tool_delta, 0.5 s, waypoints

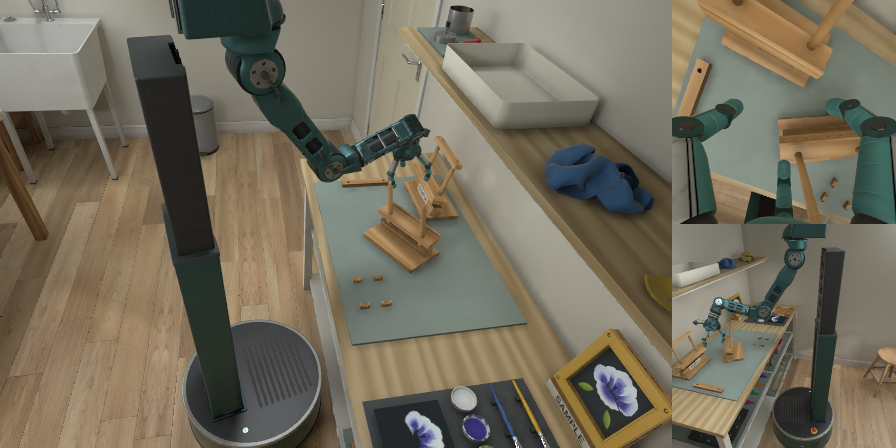R 290 837 1215, 22 97 8, 14 5 -99, 107, tips 0 -61 152, 54 31 153, -53 31 153. Base. Camera 1035, 4 66 75, 100 -6 0

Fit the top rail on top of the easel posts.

R408337560495513496501t500501500i500500500m500500500 B500500500
